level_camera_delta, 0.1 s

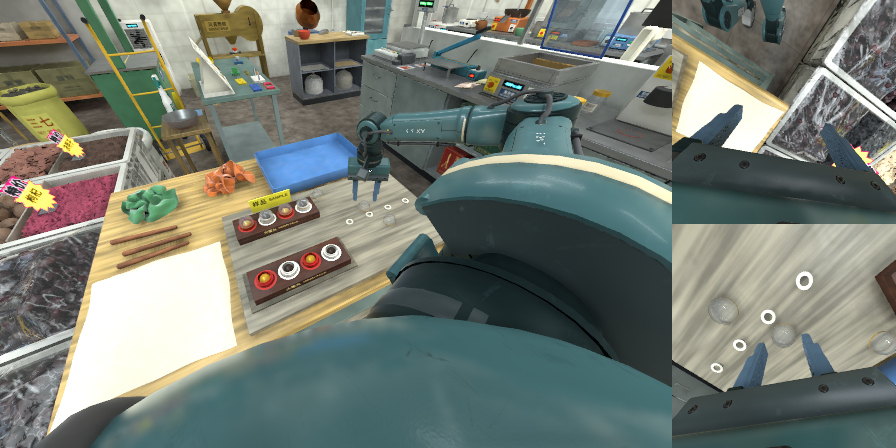R 89 444 531, 1 100 0, -100 1 6, 49. L -392 265 -50, 0 100 0, -68 0 -73, 110. Base. Head -47 47. Camera 510, 0 73 68, 100 0 0

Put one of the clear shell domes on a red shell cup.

R500505500
